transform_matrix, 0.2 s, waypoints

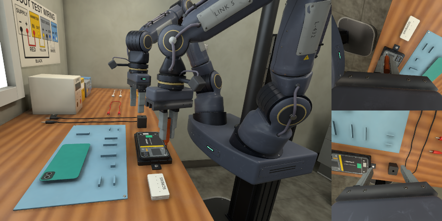R 432 -69 913, 1 -1 -100, 14 -99 1, 80. L 394 165 900, 0 0 -100, 98 20 0, 13. Camera 550 571 1085, -33 -90 -27, -94 32 7
right matrix: 0.990 0.143 0.005 0.432 0.143 -0.990 -0.008 -0.069 0.004 0.008 -1.000 0.913; gripper: 0.080
left matrix: -0.203 0.979 -0.002 0.394 0.979 0.203 -0.004 0.165 -0.004 -0.003 -1.000 0.900; gripper: 0.013

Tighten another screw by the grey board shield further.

left matrix: 0.345 0.939 -0.001 0.394 0.939 -0.345 -0.002 0.165 -0.002 0.000 -1.000 0.899; gripper: 0.000
